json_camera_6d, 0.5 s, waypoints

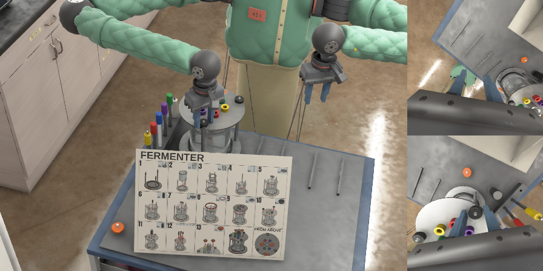R 1 -43 1649, -2 73 68, -85 34 -39, 37. L 332 -111 1619, -3 73 68, -97 13 -18, 40. Base. Camera 1304, 2 -73 -68
{"right": {"position": [0.001, -0.043, 1.649], "rotation": [0.522, 0.593, -0.613, -0.853, 0.342, -0.395], "gripper": 0.037}, "left": {"position": [0.332, -0.111, 1.619], "rotation": [0.222, 0.670, -0.709, -0.975, 0.133, -0.179], "gripper": 0.040}, "base": [0.000, 0.000, 0.000]}

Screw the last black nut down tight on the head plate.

{"right": {"position": [0.001, -0.042, 1.650], "rotation": [0.999, 0.009, 0.033, 0.018, 0.683, -0.730], "gripper": 0.037}, "left": {"position": [0.332, -0.111, 1.619], "rotation": [0.222, 0.669, -0.709, -0.975, 0.134, -0.178], "gripper": 0.039}, "base": [0.000, 0.000, 0.000]}
